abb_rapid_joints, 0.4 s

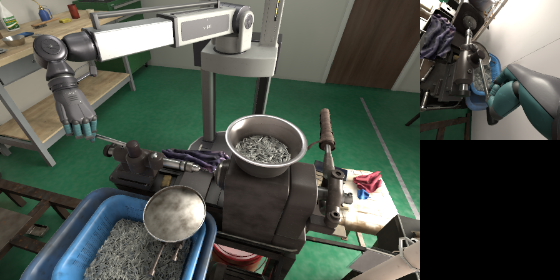R joints 28 93 239 37 -83 -91, 756 -249 250, 14 -8 -99, 52 85 1, 0, tips 21 45 80, 17 52 120, 6 37 87, -9 31 78, -20 32 71. Torso joints 662. Camera 1112 196 641, -73 -21 -66, -26 96 -1
MoveAbsJ [28.0,93.2,238.5,37.0,-83.1,-90.8], vmax, fine, tool0;
g_MoveTo 0.0;
Set_thumb [21.3,45.2,79.7];
Set_index [17.4,51.8,119.9];
Set_middle [5.7,36.9,86.8];
Set_ring [-8.5,31.4,77.9];
Set_little [-19.7,32.1,70.9];
Set_torso [662.1];

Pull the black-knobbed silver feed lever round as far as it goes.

MoveAbsJ [29.6,93.3,217.5,37.7,-91.2,-100.3], vmax, fine, tool0;
Set_thumb [20.7,45.4,79.4];
Set_index [17.7,49.2,119.1];
Set_middle [5.8,36.7,86.8];
Set_ring [-8.5,31.4,77.7];
Set_little [-19.7,32.3,71.4];
